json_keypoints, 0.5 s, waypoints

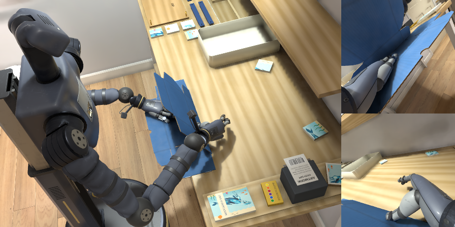R 551 35 838, -2 79 -61, 100 2 0, 96, tips 17 -5 124, 23 106 124, 6 106 125, -10 40 66, -21 39 60. L 374 179 728, 37 -19 -91, -80 44 -41, 29, tips 55 -104 75, 27 -144 97, 5 -154 102, -17 -144 98, -40 -123 85. Base. Camera 350 -924 2030, 3 66 -75, 97 -19 -13
{"right": {"points": [552.7, -59.8, 911.2, 492.6, 34.0, 838.1, 608.6, 36.7, 838.2], "thumb": [17.1, -5.3, 123.7], "index": [23.3, 105.6, 124.3], "middle": [5.9, 106.3, 125.3], "ring": [-9.7, 40.3, 65.8], "little": [-21.5, 39.2, 59.6]}, "left": {"points": [330.3, 201.6, 837.5, 354.7, 189.6, 718.0, 394.0, 168.0, 738.4], "thumb": [54.5, -104.3, 74.6], "index": [26.9, -143.6, 97.0], "middle": [4.6, -153.6, 101.8], "ring": [-17.5, -144.4, 97.8], "little": [-39.7, -123.1, 85.1]}, "base": [0.0, 0.0, 0.000]}

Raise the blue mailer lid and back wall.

{"right": {"points": [606.5, -74.8, 909.2, 550.4, 31.0, 850.7, 666.3, 28.6, 850.1], "thumb": [15.2, -7.7, 123.0], "middle": [5.5, 106.3, 125.3], "little": [-21.0, 39.0, 59.5]}, "left": {"points": [332.6, 201.7, 827.9, 356.3, 188.7, 709.8, 384.4, 173.5, 722.0], "thumb": [56.4, -104.1, 74.5], "index": [25.8, -133.8, 106.0], "middle": [3.5, -142.7, 111.7], "ring": [-17.8, -135.8, 107.0]}}
